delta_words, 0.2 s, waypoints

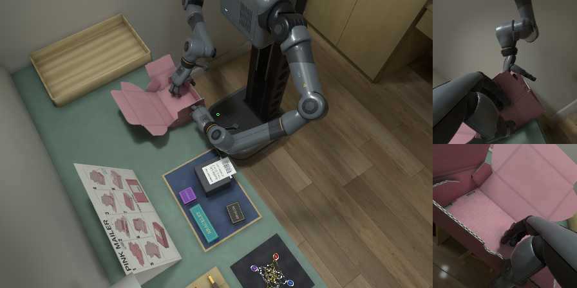R -159 1260 913, 10 99 5, -81 11 -58, 74, tips 16 -4 124, 27 83 125, 6 91 123, -13 41 64. L -82 1203 728, -28 86 41, 48 50 -72, 27, tips 17 -25 123, 25 -68 125, 6 -69 125, -13 -40 66. Base. Camera 2063, -1 90 45, 100 1 0

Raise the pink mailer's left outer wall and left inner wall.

R down 15 away 4 tipaway 2 tipright 2 close 6t500504501i500499500m500497501r500500500 L left 2 down 1 near 1 tipaway 0 close 1t500500500i500500500m500501500r500500500 B500500500
